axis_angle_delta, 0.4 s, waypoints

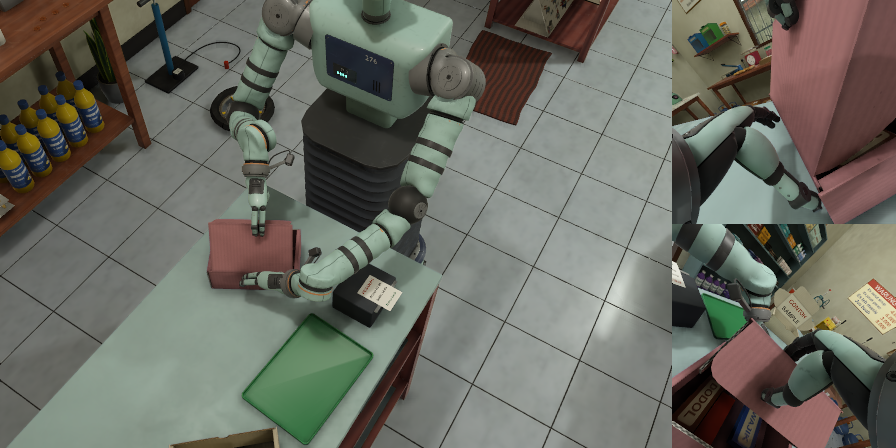R 483 -25 975, 25 15 -96, 82 48 30, 45, tips 12 10 104, 17 68 105, 3 68 106. L 549 31 853, -27 -34 -90, -53 83 -15, 81, tips 13 20 98, 18 -98 99, 3 -98 100. Base. Camera 1151 578 2180, -51 -30 -80, -53 85 2

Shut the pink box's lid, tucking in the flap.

right position: -0.1 0.0 -0.3; rotation: 0.58 -0.81 -0.05 0.9; gripper: 4.5; thumb: 0.1 0.0 0.1; index: 0.0 0.0 0.0; middle: 0.1 0.0 -0.1
left position: 0.0 0.0 0.0; thumb: 0.0 0.0 0.0; index: 0.0 0.1 0.0; middle: 0.0 0.0 0.0
base: 0.0 0.0 0.0
